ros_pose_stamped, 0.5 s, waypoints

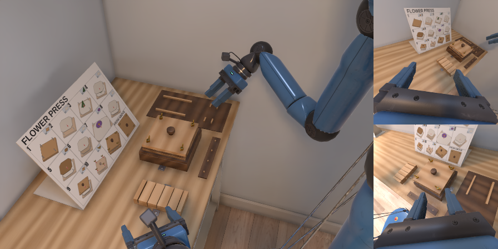R 472 -357 989, 59 49 -64, 65 -76 0, 46. L 472 205 1073, 61 -61 -50, -71 -70 0, 94. Base. Camera 265 556 1757, 23 -68 -69, -95 -31 0
right_pose: {position: {x: 0.4716, y: -0.3574, z: 0.9886}, orientation: {x: -0.851, y: -0.312, z: -0.397, w: 0.143}}
right_gripper: {position: 0.0463}
left_pose: {position: {x: 0.4716, y: 0.2055, z: 1.0729}, orientation: {x: 0.800, y: -0.332, z: 0.460, w: 0.193}}
left_gripper: {position: 0.0940}
base: {forward: 0.0000, left: 0.0000, turn_left: 0.000}

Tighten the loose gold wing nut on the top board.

finished: true
